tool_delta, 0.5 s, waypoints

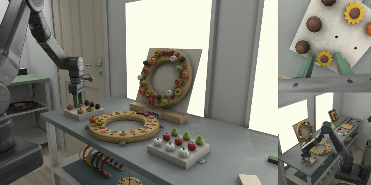R -336 338 1136, 0 100 0, -14 0 -99, 47. Base. Camera 384, 0 23 97, 100 0 0

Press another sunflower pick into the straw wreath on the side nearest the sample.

R500500500500500500474 B500500500
